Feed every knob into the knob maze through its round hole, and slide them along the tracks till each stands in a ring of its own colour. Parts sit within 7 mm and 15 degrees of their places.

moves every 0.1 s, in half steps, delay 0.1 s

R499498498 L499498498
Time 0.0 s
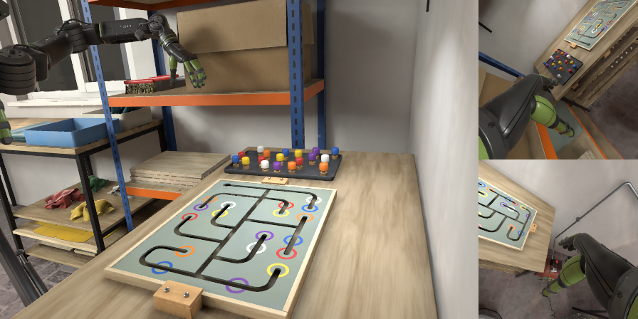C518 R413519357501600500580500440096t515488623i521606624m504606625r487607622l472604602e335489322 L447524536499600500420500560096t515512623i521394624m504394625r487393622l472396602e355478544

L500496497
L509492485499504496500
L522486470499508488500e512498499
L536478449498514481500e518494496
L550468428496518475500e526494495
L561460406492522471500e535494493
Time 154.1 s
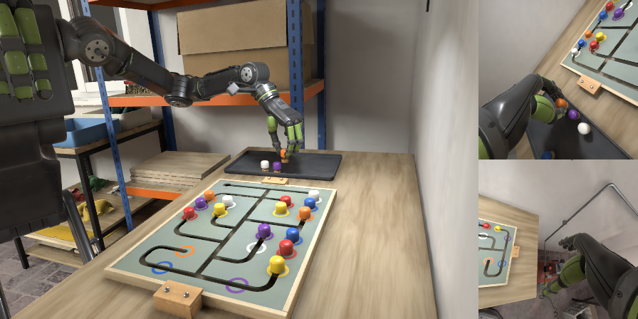C518 R441505341501600500565500424096t515488623i521606624m504606625r487607622l472604602e358475325 L519564458500600501428499570015t515468624i523438624m506438625r490460559l479460553e444527521

L397496453498472501500r500499498l500499499
L396502452498470501500
L397514453501470502500
L408522458501474502500r500499499l500499499
L435530469498482501500
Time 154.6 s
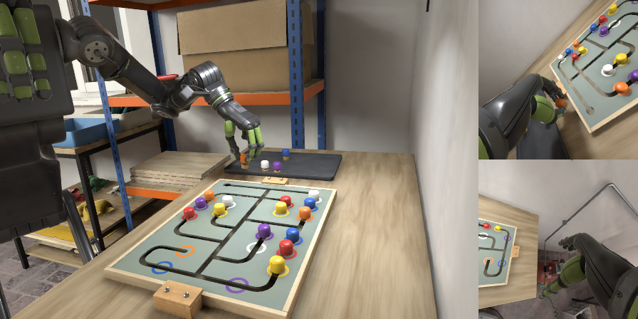C518 R441505341501600500565500424096t515488623i521606624m504606625r487607622l472604602e358475325 L489565445499600501411499546015t515467623i524438625m506438625r490459557l478459552e432538520

L465536484498490501500
L485524494
hold
hold
hold
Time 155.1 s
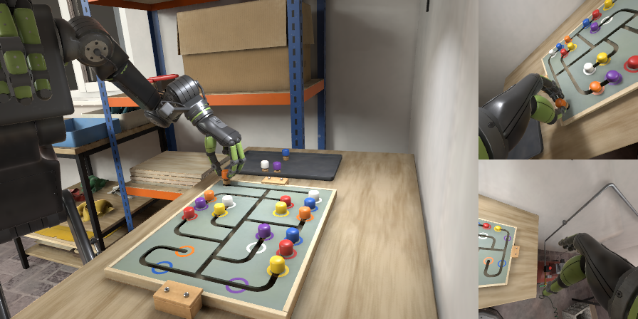C518 R441505342501600500565500424096t515488623i521606624m504606625r487607622l472604602e358475325 L483570442499600500408499540015t515467623i524438625m506438625r490458556l478459551e429541518

L498506501
L497516500
L496520501
L499518498
L509510495
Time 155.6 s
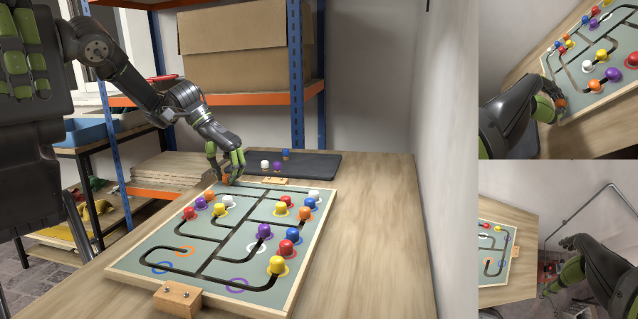C518 R441505341501600500565500424096t515488623i521606624m504606625r487607622l472604602e358475325 L483574442499600500408499540015t515467623i524438625m506438625r490458556l478459551e428542518

L523500490
L539496482
L553498476
L560496473
L562496472
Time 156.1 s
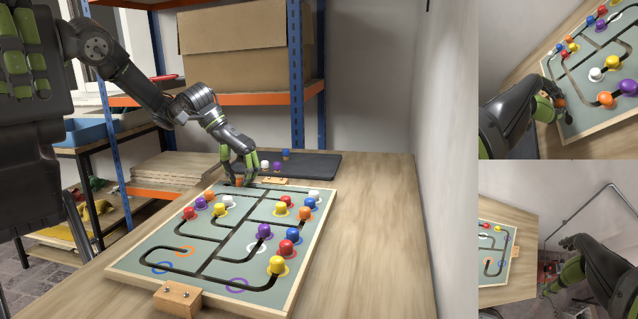C518 R441505341501600500565500424096t515488623i521606624m504606625r487607622l472604602e358475325 L493575437498600501408498540014t515467623i524438625m506438625r490458556l478459551e434542514

L560496473
L554496475
L544496481
L526496485
L503496478
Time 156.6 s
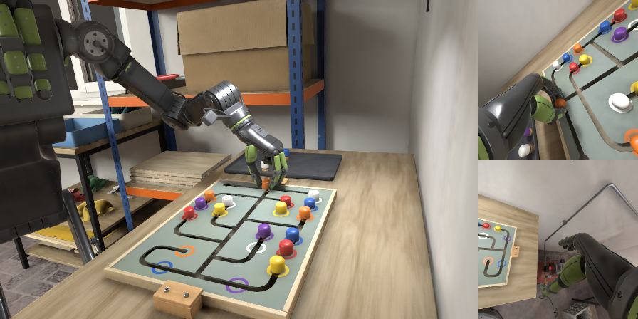C518 R441505341501600500565500424096t515488623i521606624m504606625r487607622l472604602e358475325 L508575431498600501408498540014t515467623i524438625m506438625r490458556l478459551e447542504

L484496464
L473498450t499491497i499504499r499499499
L470498439
L469496435
L469496435
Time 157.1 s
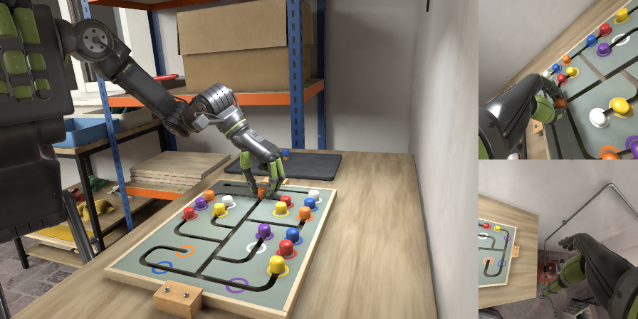C518 R441505341501600500565500424096t515488623i521606624m504606625r487607622l472604602e358475325 L502575417499600501408499540015t515468623i524438625m506438625r490457556l478458551e449547494

L469496435
L469496435
L468498433
L468498433
L469496435
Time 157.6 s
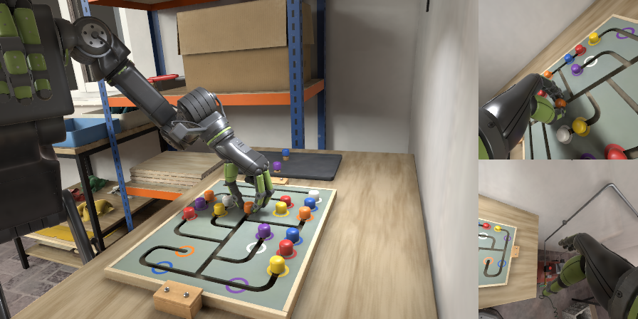C518 R441505341501600500565500424096t515488623i521606624m504606625r487607622l472604602e358475325 L495575401499600501408499540015t515468623i524438625m506438625r490457556l478458551e450551481

L471496437
L471498437
L469496435
L469496435
L469496435e496498440
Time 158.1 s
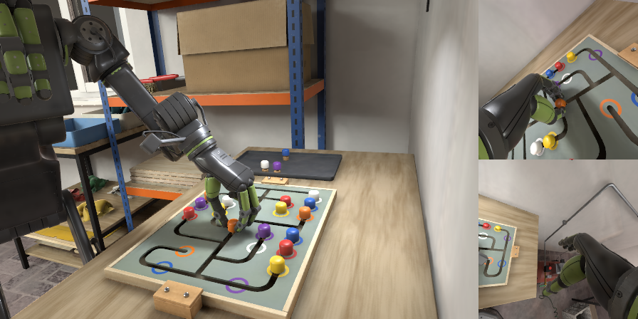C518 R441505341501600500565500424096t515488623i521606624m504606625r487607622l472604602e358475325 L488575383499600501409499540015t515468623i524438625m506438625r490457556l478458551e449553464

L469496435e494496441
L468496436e490496442
L468496436
L469496438
L472496438
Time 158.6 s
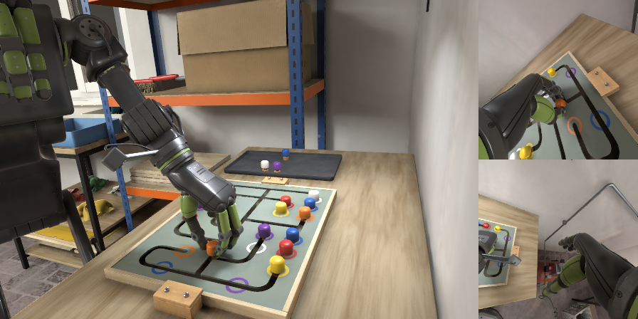C518 R441505341501600500565500424096t515488623i521606624m504606625r487607622l472604602e358475325 L479575364499600501409499540015t514468623i524438625m506438625r490457556l478458551e446552445

L474496441499500498500t501491498m500507497e496484450
L479496458e508482465
L484496477e509486483
L474496500e499498498
L460496516e490510510
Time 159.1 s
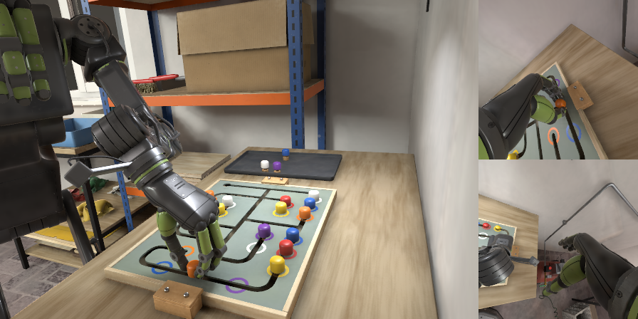C518 R441505341501600500565500424096t515488623i521606624m504606625r487607622l472604602e358475325 L474574354500600501408499540015t515468624i523439625m506438625r490457556l478458551e446549438

L444498526
L437498529
L434496529
L434498529
L441498526
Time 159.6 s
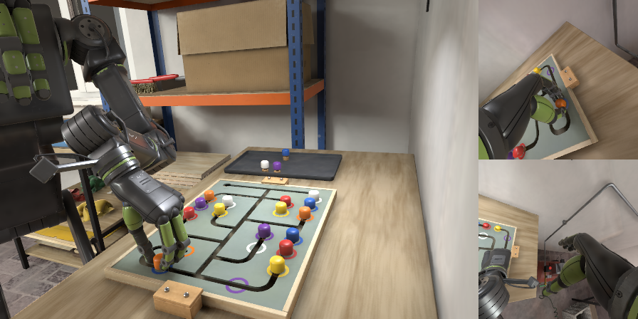C518 R441505341501600500565500424096t515488623i521606624m504606625r487607622l472604602e358475325 L458574362500600500408500540015t515468624i523439625m506438625r490457556l478458551e440555443

L451498525
L472498532
L492498542
L511498550
L525498549
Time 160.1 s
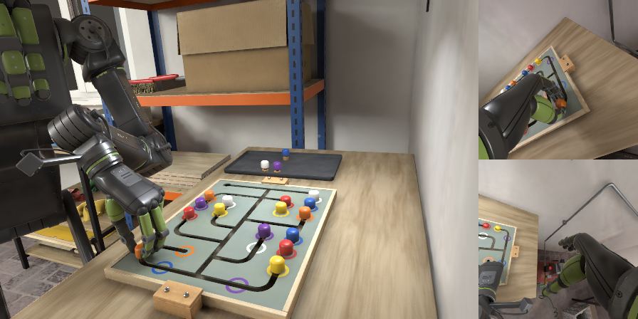C518 R441505341501600500565500424096t515488623i521606624m504606625r487607622l472604602e358475325 L451574370500600500409500540015t515468624i523439625m506438625r490457556l478458551e437558448

L535498531
L537498509
L547498489
L553498476
L547496479
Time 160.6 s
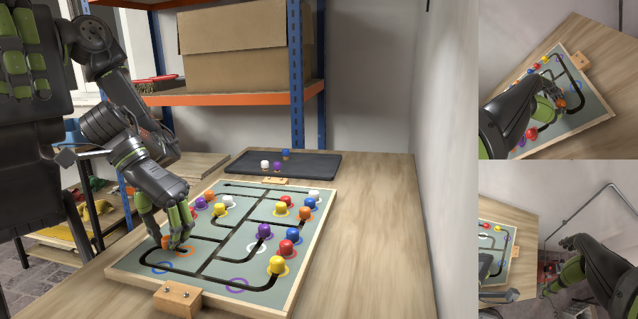C518 R441505341501600500565500424096t515488623i521606624m504606625r487607622l472604602e358475325 L464575372499600500409499540015t515468624i523439625m506438625r490457556l478458551e442556453

L532498485
L516498495
hold
hold
hold
